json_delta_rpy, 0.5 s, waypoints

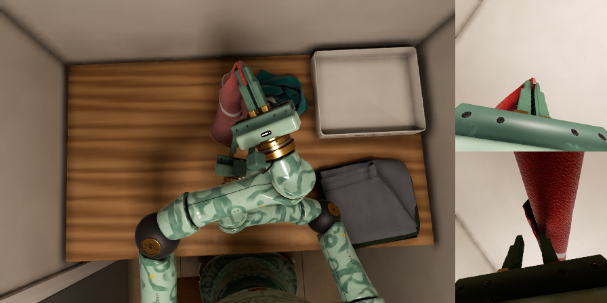R 622 19 1180, 96 -24 13, 24 97 1, 28. L 667 32 1428, 88 35 30, 22 -89 39, 3. Base. Camera 451 73 2025, 14 -1 -99, -6 -100 0

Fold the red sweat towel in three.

{"right": {"position": {"x": 10.4, "y": 5.4, "z": -2.0}}, "left": {"rotation": {"roll": 0.1, "pitch": -0.4, "yaw": -0.5}, "grip": 0.00}, "base": {"forward": 0.5, "left": -0.3, "turn_left": -0.1}}
